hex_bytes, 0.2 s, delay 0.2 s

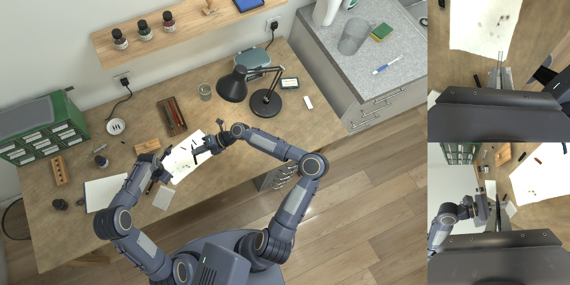R -102 1249 471, -84 50 -21, 48 87 12, 8. L -239 1355 387, 17 99 -1, 76 -14 -63, 7. Base. Camera 1416, -2 92 38, 100 2 0

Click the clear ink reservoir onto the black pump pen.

800800800800800800FFF8669C37295778D95C1FED800800800
